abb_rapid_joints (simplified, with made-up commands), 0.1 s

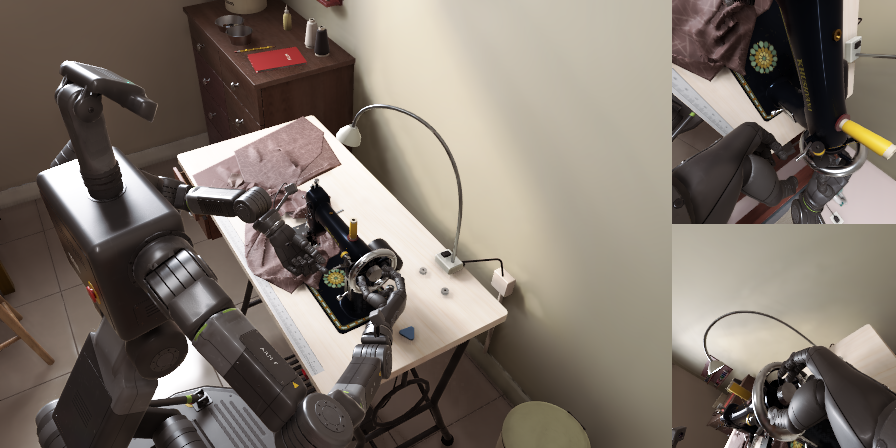R joints 16 73 -51 103 46 29 104, 440 -256 975, 26 97 -1, 97 -26 0, 44, tips 14 17 125, 24 76 125, 6 76 125, -10 40 66, -21 39 60. L joints 37 20 -61 112 47 -54 160, 378 -141 961, 12 -99 2, -23 -1 97, 15, tips 16 -26 124, 15 -68 125, 7 -43 74, -10 -40 66, -21 -39 60. Torso joints 338. Base. Camera -204 -904 1967, 47 57 -67, 77 -63 0
T_ROB_R: MoveAbsJ [15.8,73.1,-51.4,103.3,46.3,29.3,104.2], v10, fine, tool0;
T_ROB_R: g_MoveTo 43.9;
T_ROB_R: Set_thumb [14.5,17.0,124.6];
T_ROB_R: Set_index [24.2,76.1,125.2];
T_ROB_R: Set_middle [5.9,75.9,124.7];
T_ROB_R: Set_ring [-9.7,40.4,66.1];
T_ROB_R: Set_little [-21.4,38.9,59.6];
T_ROB_L: MoveAbsJ [36.7,20.0,-60.7,112.4,46.7,-54.3,159.8], v10, fine, tool0;
T_ROB_L: g_MoveTo 15.4;
T_ROB_L: Set_thumb [15.5,-25.6,124.0];
T_ROB_L: Set_index [14.7,-68.4,125.1];
T_ROB_L: Set_middle [6.5,-43.5,73.9];
T_ROB_L: Set_ring [-9.7,-40.4,66.2];
T_ROB_L: Set_little [-21.0,-39.4,59.6];
Set_torso [338.2];
Set_base [0.0,0.0,0.0];

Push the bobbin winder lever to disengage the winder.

T_ROB_R: MoveAbsJ [15.9,73.2,-51.4,103.3,46.3,29.3,104.3], v10, fine, tool0;
T_ROB_R: Set_thumb [14.4,17.1,124.6];
T_ROB_R: Set_index [24.4,76.0,125.1];
T_ROB_R: Set_middle [5.8,75.7,124.8];
T_ROB_R: Set_ring [-9.8,40.5,65.6];
T_ROB_R: Set_little [-21.2,38.8,59.6];
T_ROB_L: MoveAbsJ [33.5,17.3,-57.8,108.2,47.7,-51.9,155.7], v200, fine, tool0;
T_ROB_L: Set_thumb [15.3,-25.4,124.0];
T_ROB_L: Set_index [14.5,-68.5,124.9];
T_ROB_L: Set_middle [6.5,-43.5,73.8];
T_ROB_L: Set_ring [-10.4,-40.4,66.3];
T_ROB_L: Set_little [-20.8,-39.5,59.8];
Set_base [0.0,-0.1,0.0];
